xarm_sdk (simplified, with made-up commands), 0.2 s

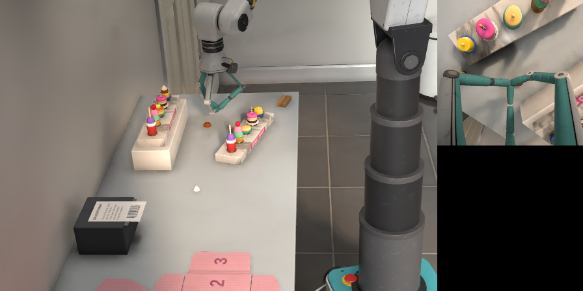R 375 -377 29, 0 0 -100, 100 2 0, 0, tips 0 -5 167, 5 3 168, -5 4 167. Base. Camera 589 1445 964, -10 -87 -49, -99 15 -8
arm.set_servo_cartesian([375.0, -376.9, 29.4, -179.9, -0.1, 91.0])
arm.set_gripper_position(0)
arm.move_thumb(0.0, -4.9, 167.1)
arm.move_index(4.7, 3.5, 167.8)
arm.move_middle(-5.3, 3.6, 167.3)
base.move(0.0, 0.0, 0.0)

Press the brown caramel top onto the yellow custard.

arm.set_servo_cartesian([398.9, -380.4, 15.0, -179.8, -0.1, 80.5])
arm.set_gripper_position(67)
arm.move_thumb(0.0, -16.9, 167.1)
arm.move_index(13.7, 8.5, 167.8)
arm.move_middle(-14.3, 7.6, 167.3)
base.move(-0.1, 0.0, 0.0)
